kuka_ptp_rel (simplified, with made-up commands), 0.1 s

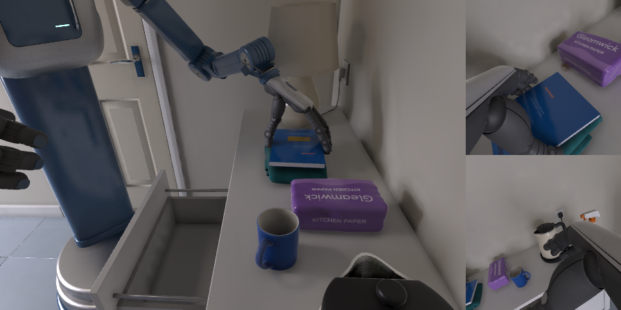R joints 31 49 -26 114 -105 52 -132, 714 -154 1151, -5 79 -61, 100 9 4, 136, tips 21 -16 175, 30 148 177, 6 149 178, -18 150 173, -40 147 146. L joints -2 38 0 114 25 -73 50, 647 438 873, 7 -24 -97, -87 -49 5, 136, tips 21 -10 176, 34 -179 161, 5 -175 174, -21 -176 162, -48 -166 132. Torso joints 489. Camera 1152 -142 1281, -70 52 -49, 63 77 -8

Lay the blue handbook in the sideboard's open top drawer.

L: GRIP(129.8)
L: SET_middle({middle_x -0.8, middle_y 5.2, middle_z 1.2})
L: SET_ring({ring_x -4.2, ring_y 5.3, ring_z 2.8})
